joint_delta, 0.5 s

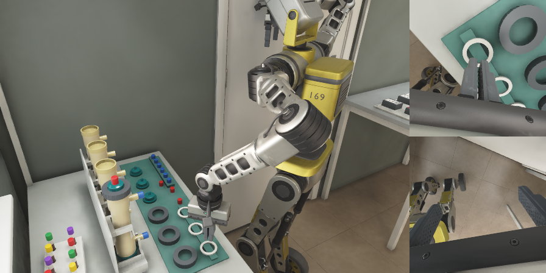R joints 8 120 25 122 -51 100 -147, 275 -318 1226, 3 -7 -100, 13 -99 7, 110. L joints 81 132 -133 124 -117 48 -71, 66 468 823, 0 0 -100, 95 32 0, 4. Torso joints 465. Base. Camera -291 1003 1503, 50 -72 -48, -82 -58 1

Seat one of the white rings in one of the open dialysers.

R501500500500500501500500 L538469429457465460523503 B500500500
